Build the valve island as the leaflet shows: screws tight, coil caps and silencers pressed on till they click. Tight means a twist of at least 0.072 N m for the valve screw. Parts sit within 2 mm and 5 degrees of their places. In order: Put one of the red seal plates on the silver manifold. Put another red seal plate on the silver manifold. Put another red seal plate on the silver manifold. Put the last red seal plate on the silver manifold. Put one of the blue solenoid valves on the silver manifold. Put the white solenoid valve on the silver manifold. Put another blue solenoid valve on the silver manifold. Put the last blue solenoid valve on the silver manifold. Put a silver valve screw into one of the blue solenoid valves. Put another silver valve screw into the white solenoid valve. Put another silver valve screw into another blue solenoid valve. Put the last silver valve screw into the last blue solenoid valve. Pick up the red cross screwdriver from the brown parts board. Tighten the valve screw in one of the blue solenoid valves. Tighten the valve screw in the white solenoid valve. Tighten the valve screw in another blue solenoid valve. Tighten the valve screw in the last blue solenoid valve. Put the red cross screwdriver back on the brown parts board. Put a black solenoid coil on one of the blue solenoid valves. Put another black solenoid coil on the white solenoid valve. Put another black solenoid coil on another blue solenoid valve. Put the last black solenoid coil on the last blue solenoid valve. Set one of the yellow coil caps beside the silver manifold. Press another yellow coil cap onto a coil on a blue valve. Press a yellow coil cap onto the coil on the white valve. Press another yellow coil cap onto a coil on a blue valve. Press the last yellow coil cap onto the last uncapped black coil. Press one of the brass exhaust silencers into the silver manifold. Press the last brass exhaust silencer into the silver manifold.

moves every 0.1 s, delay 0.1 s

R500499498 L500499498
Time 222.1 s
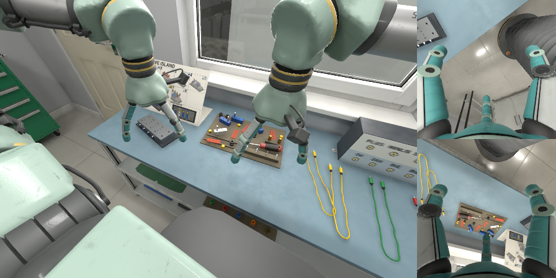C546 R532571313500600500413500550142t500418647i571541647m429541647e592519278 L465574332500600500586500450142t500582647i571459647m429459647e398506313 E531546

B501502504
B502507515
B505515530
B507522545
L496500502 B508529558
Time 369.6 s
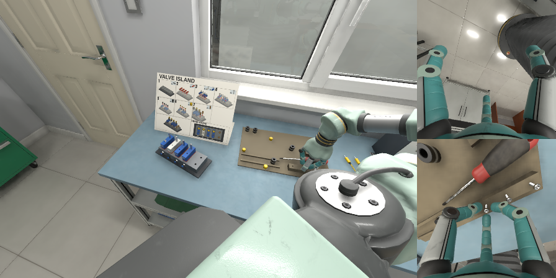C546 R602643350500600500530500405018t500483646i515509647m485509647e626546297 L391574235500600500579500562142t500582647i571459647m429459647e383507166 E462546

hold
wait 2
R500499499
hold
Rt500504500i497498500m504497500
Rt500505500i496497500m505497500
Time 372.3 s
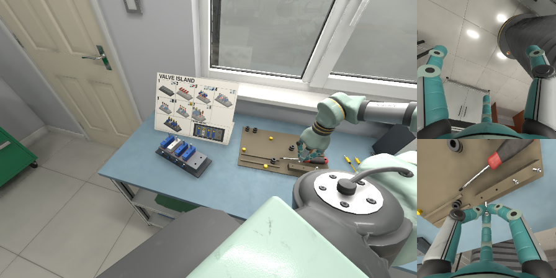C546 R591630352500600500530500405000t500492646i508504646m494503646e626543296 L391574235500600500579500562142t500582647i571459647m429459647e383507166 E462546

R438488510t500504498i495496497m504497497
R438487509
R438487508500499501500m504498498
R438488508
R438489509
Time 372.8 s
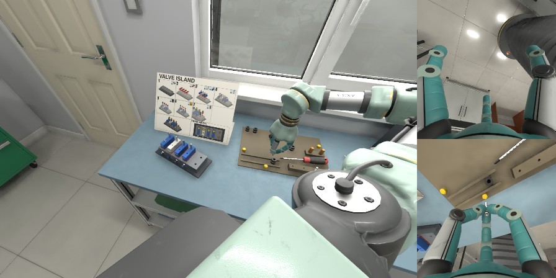C546 R566626355500600500531500405000t500492646i508504646m494503646e618548313 L391574235500600500579500562142t500582647i571459647m429459647e384507165 E462546

R437489510
R437490510500499500500
R438490510e455518546
R438491509e452513543
R438491509e448511540
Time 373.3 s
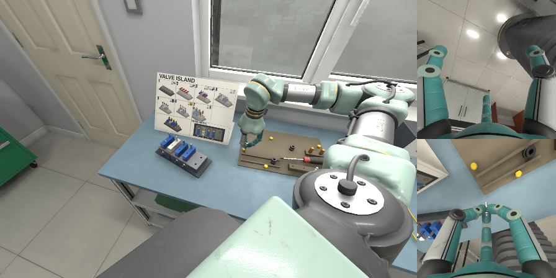C546 R537622360500600500532499405000t500492646i508504646m494503646e602557333 L391574235500600500579500562142t500582647i571459647m429459647e384507165 E462546

R438492509
R437493509500499500500
R437494509
R438494509
R438494509
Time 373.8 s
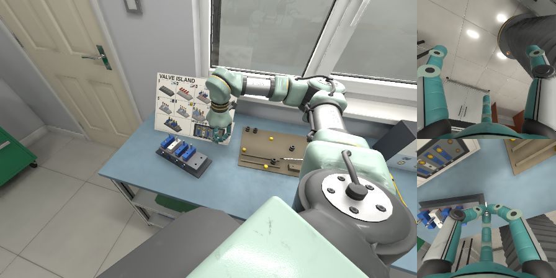C546 R506619365501600499533499405000t500492646i508504646m494503646e577562349 L391574235500600500579500562142t500582647i571459647m429459647e384507165 E462546

R438495510501499501500
R438495510
R438495510
R439495509
R443498508
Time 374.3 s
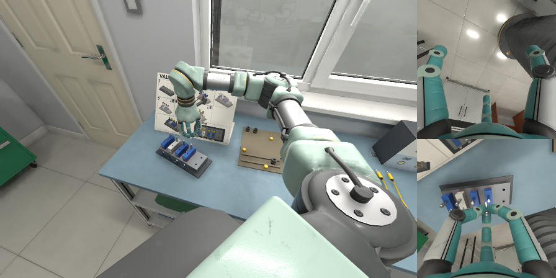C546 R480617369500600499533499406000t500492646i508504646m494503646e549562357 L391574235500600500579500562142t500582647i571459647m429459647e384507165 E462546

R450501507t500506497i493495496m505496497
R464507505t500505498i494496497m504497498
R479513503m503497498
R492518502
R498520501
